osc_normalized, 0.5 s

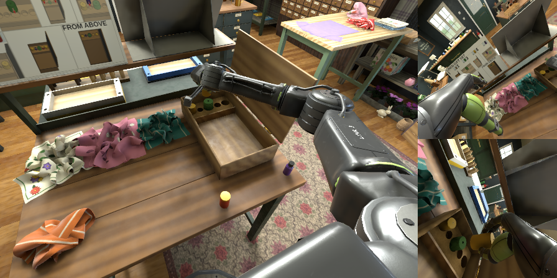R 705 -294 177, 36 -46 -81, 93 27 26, 32, tips 15 22 124, 24 67 125, 6 71 125, -10 43 56, -22 42 51. L 553 64 558, 0 0 -100, -100 0 0, 96, tips 15 12 123, 21 -106 124, 4 -106 125, -13 -107 122, -28 -104 102. Base. Head -25 48. Camera 97 -20 607, 60 -29 -74, -42 -91 1

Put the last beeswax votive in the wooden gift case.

[0.124, -0.518, -0.073, 0.001, -0.007, -0.164, 0.65, 0.000, 0.000, 0.000, 0.000, 0.000, 0.000, 0.000, 0.000, 0.000, 0.000, 0.000, 0.000, 0.000, 0.000, 0.000, 0.000, 0.000, 0.000, 0.000, 0.000, 0.000, -1.00, 0.000, 0.000, 0.000, 0.000, 0.000, 0.000, 0.000, 0.000, 0.000, 0.000, 0.000, 0.000, 0.000, 0.000, 0.000, 0.000, 0.000, 0.000, 0.000, 0.000]
